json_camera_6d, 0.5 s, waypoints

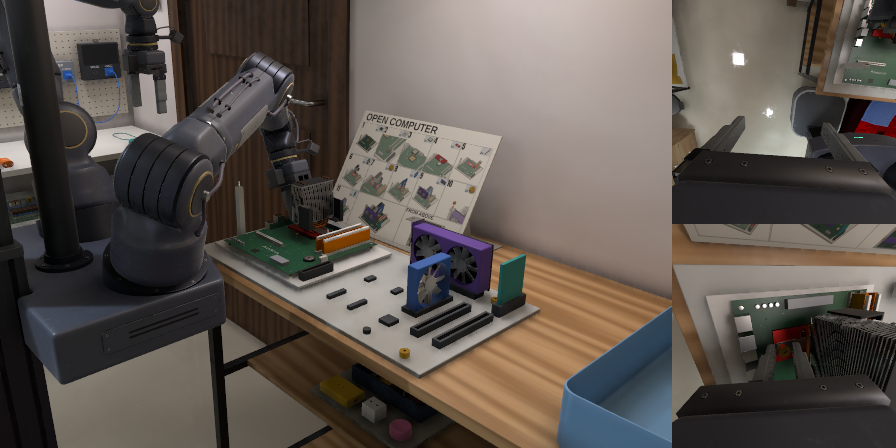R -88 -21 1488, 24 97 5, 62 -11 -77, 23. L -425 -271 1448, 0 94 34, 67 25 -70, 110. Base. Camera 1315, 0 -94 -34
{"right": {"position": [-0.088, -0.021, 1.488], "rotation": [0.742, -0.223, 0.633, 0.625, -0.113, -0.773], "gripper": 0.023}, "left": {"position": [-0.425, -0.271, 1.448], "rotation": [0.742, -0.228, 0.631, 0.671, 0.254, -0.697], "gripper": 0.110}, "base": [0.000, 0.000, 0.000]}

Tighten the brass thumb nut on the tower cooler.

{"right": {"position": [-0.088, -0.021, 1.489], "rotation": [-0.198, -0.003, 0.980, 0.949, -0.251, 0.191], "gripper": 0.023}, "left": {"position": [-0.424, -0.271, 1.448], "rotation": [0.742, -0.229, 0.630, 0.671, 0.255, -0.697], "gripper": 0.110}, "base": [0.000, 0.000, 0.000]}
